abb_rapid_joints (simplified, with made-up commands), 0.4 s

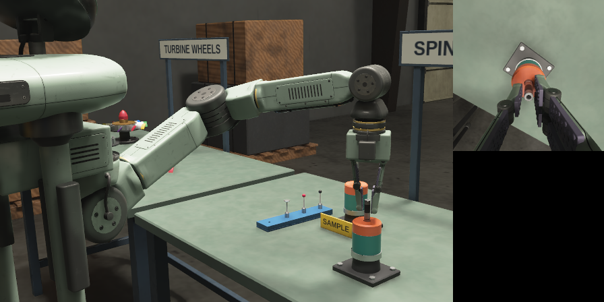R joints -5 115 86 79 66 98 -102, 668 -345 158, 0 0 -100, 43 -90 0, 17. Torso joints 605. Base. Camera -276 -879 502, 69 69 -21, 70 -71 -3
MoveAbsJ [-4.6,115.0,86.1,78.6,66.3,98.3,-102.1], v10, fine, tool0;
g_MoveTo 16.8;
Set_torso [605.5];
Set_base [0.0,0.0,0.0];

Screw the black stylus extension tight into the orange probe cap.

MoveAbsJ [-4.6,115.1,86.2,78.6,66.0,98.4,-141.4], v10, fine, tool0;
g_MoveTo 0.0;
Set_torso [604.6];
Set_base [-0.2,-0.1,0.0];
